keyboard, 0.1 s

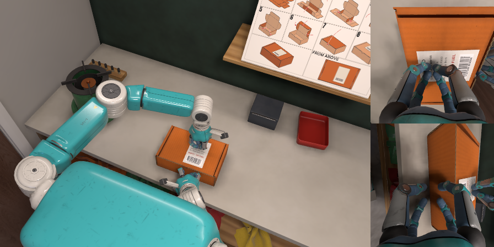R 14 1044 538, -7 68 73, 89 -28 35, 33, tips 0 -24 123, 24 0 123, 0 22 123, -24 0 123. L 67 998 655, 1 100 1, 39 1 -92, 8, tips 0 10 124, 12 0 125, 0 -11 125, -11 0 125. Base. Camera 1945, 1 80 60, 100 -1 0

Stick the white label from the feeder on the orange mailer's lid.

R> z6 middle 0 0 1 L> a2 f1 s5 x2 index -1 0 -1 middle 0 1 -1
